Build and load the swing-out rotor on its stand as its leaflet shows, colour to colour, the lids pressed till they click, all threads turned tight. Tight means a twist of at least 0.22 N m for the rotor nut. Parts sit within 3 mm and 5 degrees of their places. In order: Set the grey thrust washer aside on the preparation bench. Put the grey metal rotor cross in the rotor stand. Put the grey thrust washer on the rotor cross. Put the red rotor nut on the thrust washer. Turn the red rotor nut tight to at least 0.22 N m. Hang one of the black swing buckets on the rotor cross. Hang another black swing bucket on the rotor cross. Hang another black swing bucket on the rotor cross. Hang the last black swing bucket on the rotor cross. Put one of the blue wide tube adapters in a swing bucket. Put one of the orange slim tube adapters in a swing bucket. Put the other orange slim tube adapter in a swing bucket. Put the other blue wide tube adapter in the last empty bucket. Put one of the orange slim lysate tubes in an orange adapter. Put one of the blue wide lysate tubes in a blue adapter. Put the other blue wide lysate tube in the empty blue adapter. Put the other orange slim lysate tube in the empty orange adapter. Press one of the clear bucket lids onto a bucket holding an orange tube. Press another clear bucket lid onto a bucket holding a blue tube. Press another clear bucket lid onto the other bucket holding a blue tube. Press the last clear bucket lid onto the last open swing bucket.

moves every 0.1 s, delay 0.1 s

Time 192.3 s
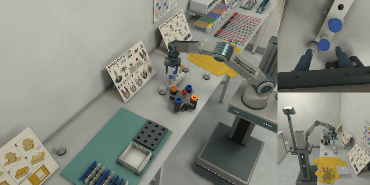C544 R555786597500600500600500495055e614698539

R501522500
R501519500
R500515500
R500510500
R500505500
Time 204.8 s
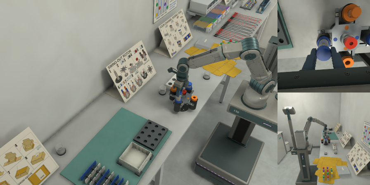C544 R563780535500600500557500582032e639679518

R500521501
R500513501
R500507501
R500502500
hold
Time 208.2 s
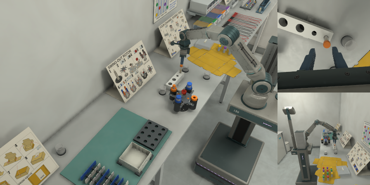C544 R578784629500600499516501599039e627689566

hold
R500500500
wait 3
R500499499
hold
hold
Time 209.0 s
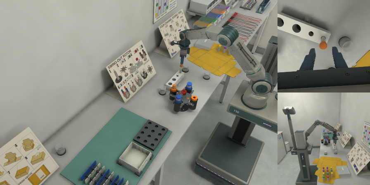C544 R578785631500600500515500599039e627690567

hold
R500507499
R501515499
R501521499
R500521500e492508501
R500519499
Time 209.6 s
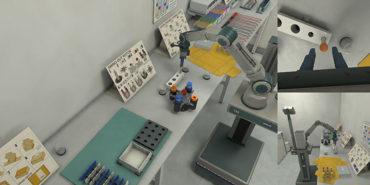C544 R578789630500600500515500599039e625692568

R500516499
R500510500
R500505501
R500502500
hold
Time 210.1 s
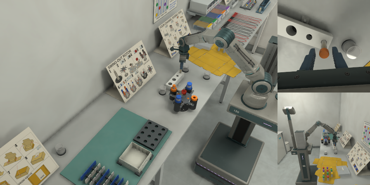C544 R578797630500600500515500599039e623694569

hold
R500500500500500500478
hold
R500500500
hold
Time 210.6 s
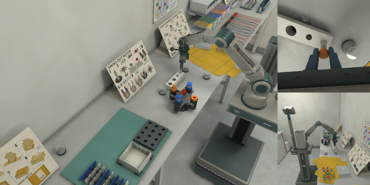C544 R578797630500600500515500599020e623694569

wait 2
R500486500
R500472500
R500459500
R501454497500498500500
R502448487500494500500
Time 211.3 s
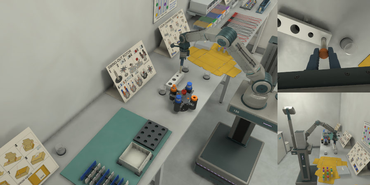C544 R578787630500600500515500599020e626691567

R503445473500490500500
R505452457500486500500
R506463446500484500500
R507473438500482500500
R508479435499480500500
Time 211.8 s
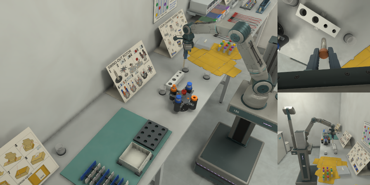C544 R580763614500600500496500600020e640677556

R508485433499479499500
R508488433500478499500
R507489432500478499500
R508489432499479500500
R508491432499480500500
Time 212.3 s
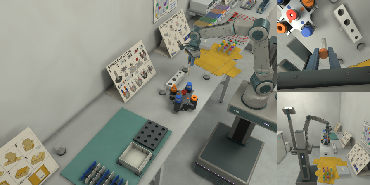C544 R585755580500600500459500591020e659666544

R508495432499482500500
R507503433499484499500
R506511438499486499500
R505519457500489500500
R503522477500493500500
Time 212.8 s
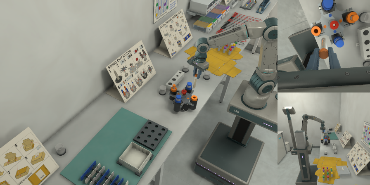C544 R589754546500600500433501574020e670663539

R501515492
hold
hold
hold
R500500500
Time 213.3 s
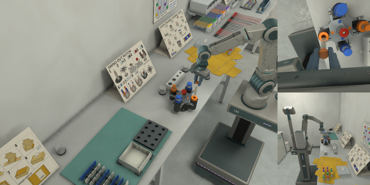C544 R590760540500600500429501570020e669664538

hold
R500503500
R500507500
R500511500501500499500
R500512500
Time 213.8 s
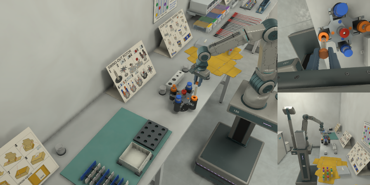C544 R590762540500600500429501570020e668664537

R500513500
R500515500
R500520500
R500527500
R500533500
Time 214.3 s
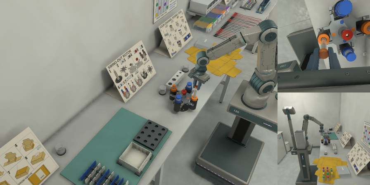C544 R590771540501600500429501570020e664665536

R500534500
R500530500
R500524500
R500516500
R500510501
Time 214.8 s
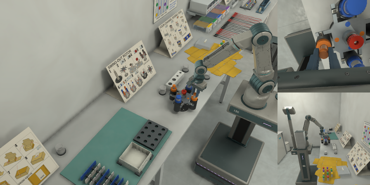C544 R590786540501600500429501570020e655668534

R500505501
hold
hold
R500500500
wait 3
R500500500500500500512
hold
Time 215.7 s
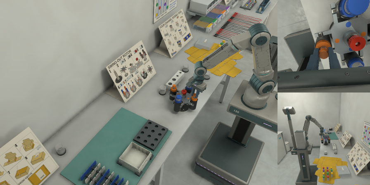C544 R590787540501600500429501570020e653669534

hold
hold
R500495500
R500483500
R501474508500501500539
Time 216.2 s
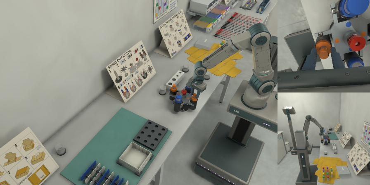C544 R590787540501600500429501570032e654669534

R502475529500505500500
R502484551500509500500
R502496564500512500500
R502505568500514500500
R502510569500516500500
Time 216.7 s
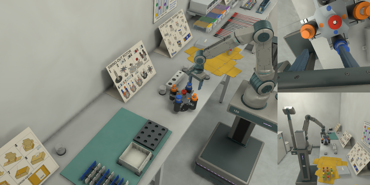C544 R590778557501600500437501578071e658667539

R502512569500518500500
R502513568501519500500
R502513568501519500500
R502513568501519501500
R502513568501519501500
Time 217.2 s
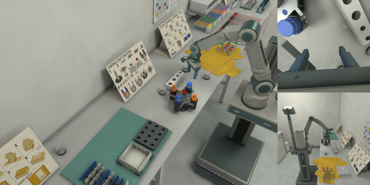C544 R591784593501600500464501593071e645672549

R503513568501519501500
R502514567500518500500
R502515568500517500500
R502518566501516500500
R502521564501514501500
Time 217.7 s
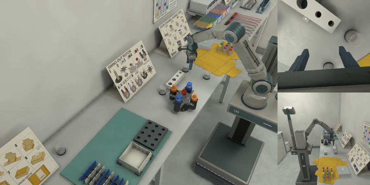C544 R591791628501600499497501600071e632685567

R502523556501512501500
R501524539500508501500
R500520521501504500500
R500511507
hold
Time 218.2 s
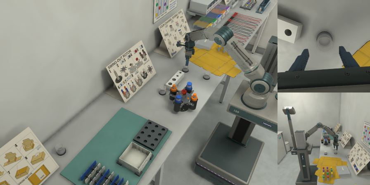C544 R592801652500600499515501599071e626700584

R500500500500500501500
hold
hold
R499506499
R499514498
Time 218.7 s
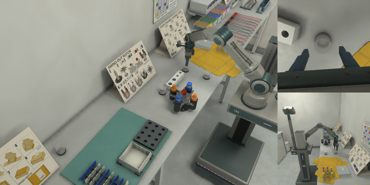C544 R592803653500600500516500599071e626701585

R500522498
R500525499
R500524500
R500522500
R500517500
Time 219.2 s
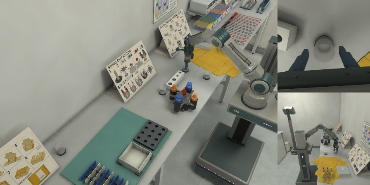C544 R592812652500600500515500599071e624705587

R500512500
R499507500
R499504500
hold
hold
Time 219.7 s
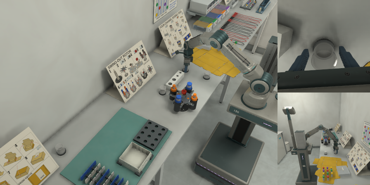C544 R591819652500600500515500599071e622709589

R501500500500500500470
hold
hold
hold
hold
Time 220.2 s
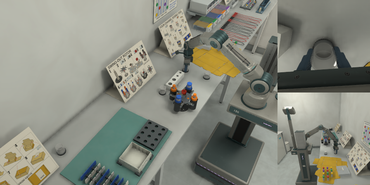C544 R592820652500600500515500599047e622709589

R500499499500500500493
hold
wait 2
R499485499
R498469495500501500500
R494454483500502500500
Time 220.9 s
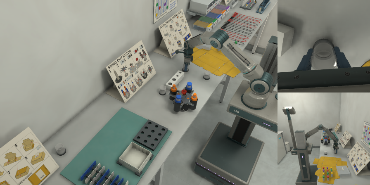C544 R591816652500600500516500599047e623708588

R489449469500504500500e504469464
R483451456500505499500e503468456
R479459447500505499500
R477467442500505500500
R476473439499505500500
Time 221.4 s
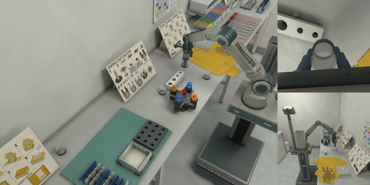C544 R584793632500600501523499597047e626692570

R476476437499506500500
R476479437500506500500
R476479437500506500500
R476479437500505500500
R475480436499505500500
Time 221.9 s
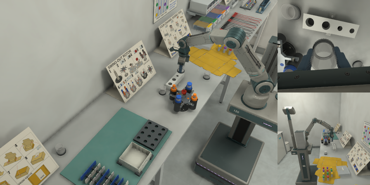C544 R572781599500600501533499594047e630682549

R475482436499505500500
R475485436499505500500
R476490439500504500500
R481500452
R488508469500501500500
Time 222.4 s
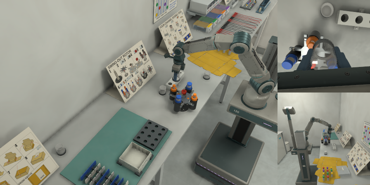C544 R560773567500600501540499592047e633680533

R494508486499501500500
hold
hold
R501500500
R500501500
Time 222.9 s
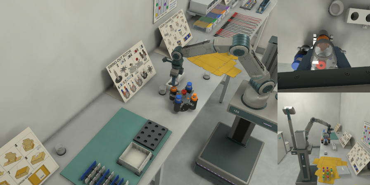C544 R558776562501600500541500591047e631682530

R499506500
R499511500499500499500
R499517500498500497500
R498519501497500497500e485513500
R499520501497500497500e485513501
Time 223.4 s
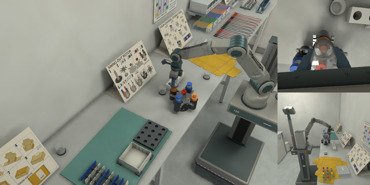C544 R557781562503600498541500591047e629684530

R499517500498500497500
R500512500
R501508500
R503505499
R504503498
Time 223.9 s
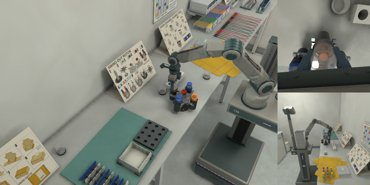C544 R557788562507600496541501591047e623688531

R502502498501500501500
R501502499502500503500
R499502500503500505500
R499501501503500505500
R499500501503500504500
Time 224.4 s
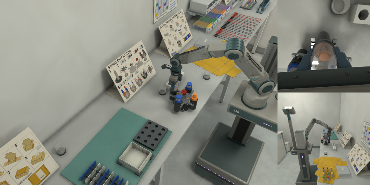C544 R558789561502600499541501591047e625687529

hold
R500500500500500500500
hold
hold
hold
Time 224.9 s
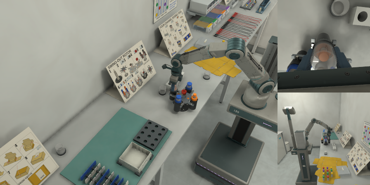C544 R558790561500600500541500591047e626686529

hold
R500502500
R500504500
R500506500
R500506500
R500506500
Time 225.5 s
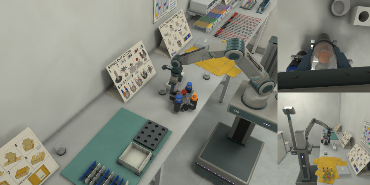C544 R558791561500600500541500591047e626687529

R500507500
R500508500
R500509500
R500510500
hold
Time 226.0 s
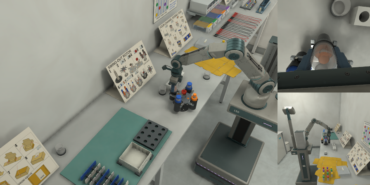C544 R558792561499600500541500591047e625687529

hold
R500504500
R500501500500500500512
R500500500
hold
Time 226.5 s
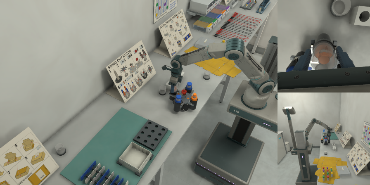C544 R558792561500600500541500591059e625687529

hold
R500498500
R500487500
R500473500
R499461503500498500500
R495458508500495500511
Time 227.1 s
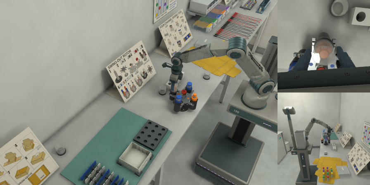C544 R557787561499600500541500591059e627685529

R482471525500488500500
R471492541501480499500
R466518548501474499500
R469536542500471499500
R479551530500472500500
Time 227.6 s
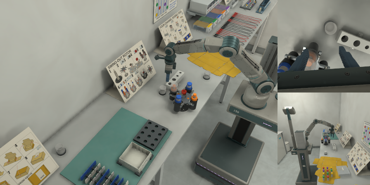C544 R547777576500600501516500599070e622689539

R487558518500474500500
R494551508500481500500
R498536503500489500500
R500519501
hold
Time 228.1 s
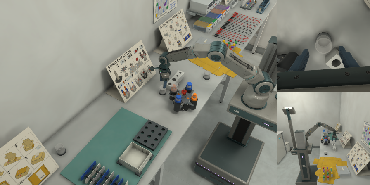C544 R541801585501600500478500598070e610704549

R500501499500500501500
hold
hold
R500507500
R501514500
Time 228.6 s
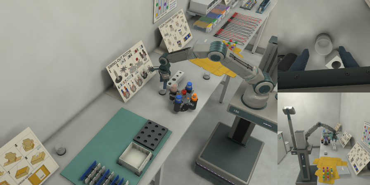C544 R541803585500600500477500597070e610704549

R501522499
R501524499
R500525500
R500522500
R499517500
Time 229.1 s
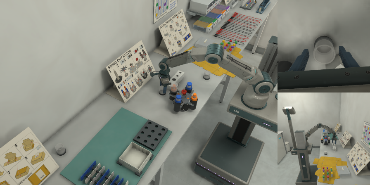C544 R541815584500600500477500597070e607709550

R500512500e495508497
R500507500e497505497
R500504500
hold
hold
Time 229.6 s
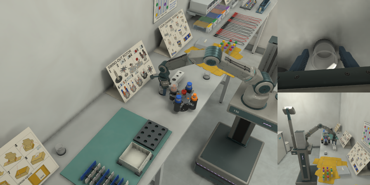C544 R541819584500600500477500597070e605712549

R500500500500500500470
hold
hold
hold
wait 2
R499487498500498500500
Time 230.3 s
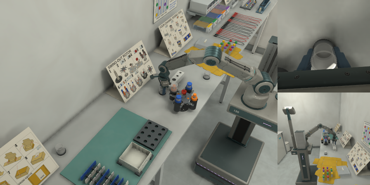C544 R541820585500600500477500597047e605712550

R497474494500496500500
R490462481500492500500
R484458468500488500500
R479459457501483499500
R479461452500480499500
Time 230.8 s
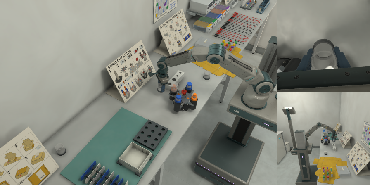C544 R536804575499600500464500593047e608707546

R483464449500479500500
R491464449500478500500
R506465450500477500500
R520465453499477500500
R536468461499478500500
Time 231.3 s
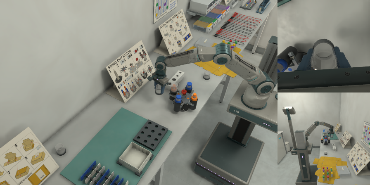C544 R533785549500600500430500572047e613700536

R546472469500479500500
R553478476500482499500
R554484480500484499500
R543495487500489499500
R529505493500493499500
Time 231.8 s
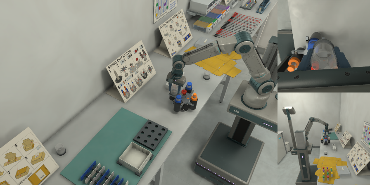C544 R557774535499600500411500545047e635679531

R513507497
hold
hold
hold
hold
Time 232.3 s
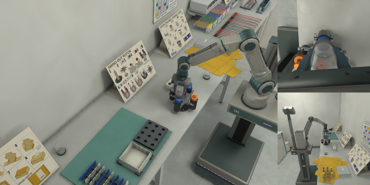C544 R563775534500600500409500541047e640676531

R500500500
R500504500
R500510499501500499500
R500516499502500499500
R500519498503500498500
R500520499504500498500
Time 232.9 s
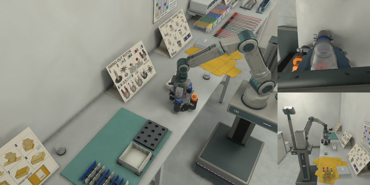C544 R562779534501600501409501541047e638677531

R500519499504500498500
R500515499503500498500
R500510500
R501506502
R502504504
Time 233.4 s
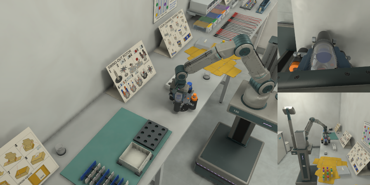C544 R562788534505600506409502541047e633681528

R502502504499500501500
R501502502497500502500
R501502500496500503500
R499501499495500503500
R499501499496500503500
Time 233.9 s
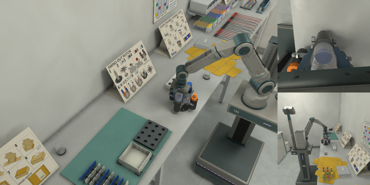C544 R563789535503600504409501541047e634680530

R499500499
hold
hold
hold
R500502500
